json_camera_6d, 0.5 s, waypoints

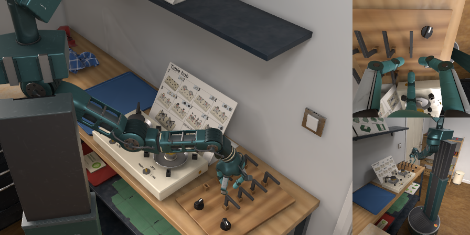R 189 249 1603, -1 77 63, -99 6 -9, 37, tips 0 -27 152, 24 14 152, -23 13 152. Base. Camera 1343, 0 -78 -63
{"arm": {"position": [0.189, 0.249, 1.603], "rotation": [0.104, 0.631, -0.768, -0.995, 0.059, -0.086], "gripper": 0.037, "thumb": [0.000, -0.027, 0.152], "index": [0.024, 0.014, 0.152], "middle": [-0.023, 0.013, 0.152]}, "base": [0.000, 0.000, 0.000]}

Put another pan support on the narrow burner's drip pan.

{"arm": {"position": [0.191, 0.266, 1.616], "rotation": [0.101, 0.630, -0.770, -0.995, 0.065, -0.077], "gripper": 0.037, "thumb": [0.000, -0.027, 0.152], "index": [0.024, 0.014, 0.152], "middle": [-0.023, 0.014, 0.152]}, "base": [0.000, 0.000, 0.000]}
